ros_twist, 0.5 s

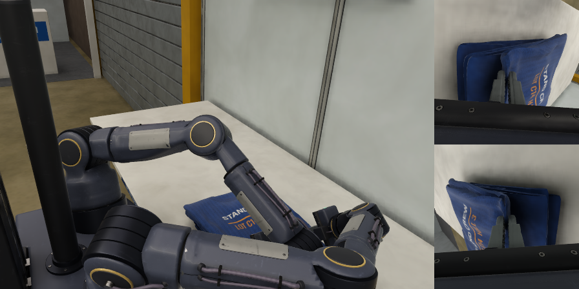R 588 -120 90, 0 71 -70, 0 -70 -71, 6. L 388 -119 90, 0 71 -70, 1 70 71, 5. Base. Camera -20 -642 733, 44 78 -44, 88 -48 3

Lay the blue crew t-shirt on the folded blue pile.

right_twist: {linear: {x: 0.001, y: -0.008, z: -0.005}, angular: {x: 0.00, y: 0.00, z: 0.00}}
right_gripper: {position: 0.000}
left_twist: {linear: {x: 0.001, y: -0.009, z: -0.003}, angular: {x: 0.00, y: 0.00, z: 0.00}}
left_gripper: {position: 0.000}
cmd_vel: {linear: {x: 0.000, y: 0.000}, angular: {z: 0.000}}
